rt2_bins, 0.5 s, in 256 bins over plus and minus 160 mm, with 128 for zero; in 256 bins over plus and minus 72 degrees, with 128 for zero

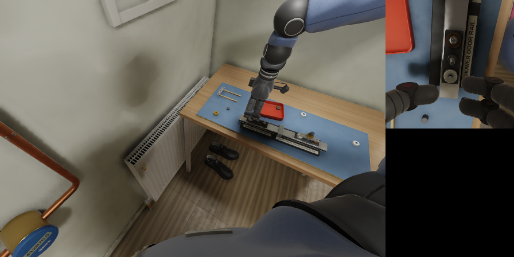R 554 -396 94, 1 0 -100, -75 66 0, 26, tips 0 -25 159, 15 23 160, -15 23 160. Base. Camera 140 -15 606, 60 -17 -78, -26 -96 1

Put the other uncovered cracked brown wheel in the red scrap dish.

0 117 118 135 128 128 195 212 128 128 128 128 128 128 128 128 128 128 128 128
